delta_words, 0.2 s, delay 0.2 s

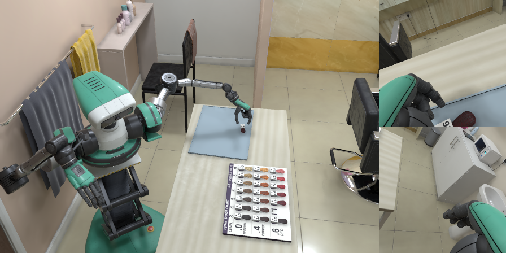R -381 1020 937, 1 100 0, 78 -1 -63, 96, tips 15 -12 123, 21 106 124, 4 106 125, -13 107 122, -28 104 102. L 282 1299 1732, -3 94 -34, -100 0 9, 29, tips 15 -16 124, 15 -77 125, 6 -43 74, -10 -40 66, -21 -39 60. Base. Camera 2191, -1 61 79, 100 2 0

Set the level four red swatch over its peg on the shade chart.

R right 0t500500500 L down 6 away 10 ccw 2 open 1t500500500i500500500m500500500r500500500l500500500 B500500500
